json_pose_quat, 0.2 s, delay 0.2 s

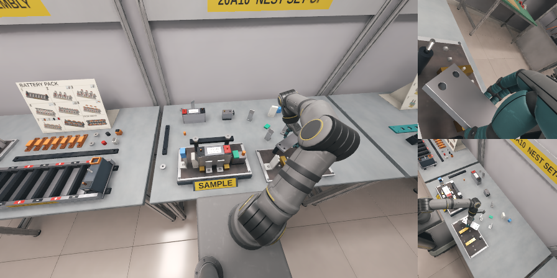R 380 -288 142, 1 0 -100, -88 -48 -1, 44, tips 13 11 105, 17 68 106, 4 68 105. Base. Head -6 53. Camera 14 151 691, 60 -6 -80, -10 -100 0
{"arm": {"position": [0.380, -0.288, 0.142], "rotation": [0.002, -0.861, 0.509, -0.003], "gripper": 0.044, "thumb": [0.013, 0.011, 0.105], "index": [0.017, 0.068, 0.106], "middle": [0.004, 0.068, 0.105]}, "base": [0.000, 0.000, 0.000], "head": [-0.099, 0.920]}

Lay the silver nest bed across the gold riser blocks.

{"arm": {"position": [0.328, -0.325, 0.103], "rotation": [0.001, -0.759, 0.651, 0.000], "gripper": 0.029, "thumb": [0.015, 0.040, 0.098], "index": [0.017, 0.050, 0.102], "middle": [0.004, 0.058, 0.103]}}
